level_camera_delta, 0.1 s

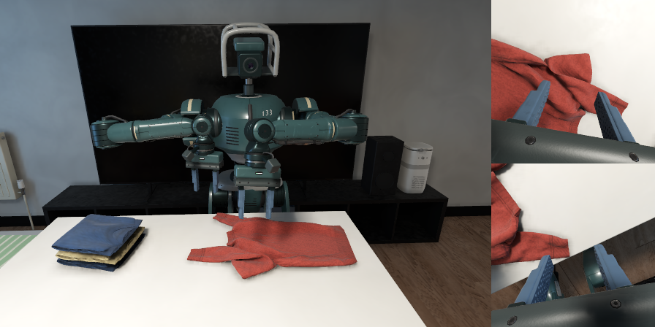R -134 401 904, -1 100 -3, -97 0 23, 55. L 20 373 678, -6 97 -24, -99 -9 -14, 59. Base. Camera 1373, 0 33 94, 100 1 0

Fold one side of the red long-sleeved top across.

R507509504501503500497 L471510506499503498495 B500500500
